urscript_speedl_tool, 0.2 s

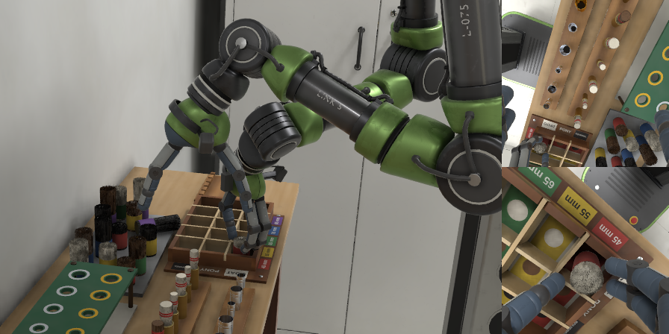R 15 622 1272, 0 100 0, 59 0 -81, 37, tips 0 -28 145, 12 27 146, -12 27 147. L -57 453 1043, 0 100 0, -99 0 -13, 126, tips 0 75 145, 12 -74 147, -12 -74 147. Base. Camera 675, 2 36 93, 100 -5 0

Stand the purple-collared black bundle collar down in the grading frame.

speedl(in_tool([-0.032, -0.083, -0.090, -0.08, -0.20, 0.09]), a=5) # right
rq_move(179) # right
set_thumb([0.000, 0.000, 0.000]) # right
set_index([0.000, 0.000, 0.000]) # right
set_middle([0.000, 0.000, 0.000]) # right
speedl(in_tool([0.000, 0.000, 0.000, 0.00, 0.00, 0.00]), a=5) # left
rq_move(0) # left
set_thumb([0.000, 0.000, 0.000]) # left
set_index([0.000, 0.000, 0.000]) # left
set_middle([0.000, 0.000, 0.000]) # left
set_base([0.000, 0.000, 0.00])
